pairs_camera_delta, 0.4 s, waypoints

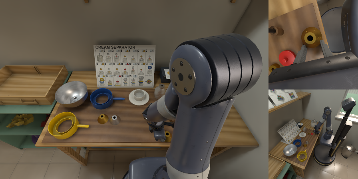R 148 241 659, 32 64 70, -1 74 -67, 44. Base. Head 0 48. Camera 680, 0 -67 -74

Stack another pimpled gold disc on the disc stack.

position x=+105 y=-8 z=+8 rotation rx=+0.1 ry=+0.0 rz=-0.1 grip=-1 | head pan=+0.1 tilt=+0.0
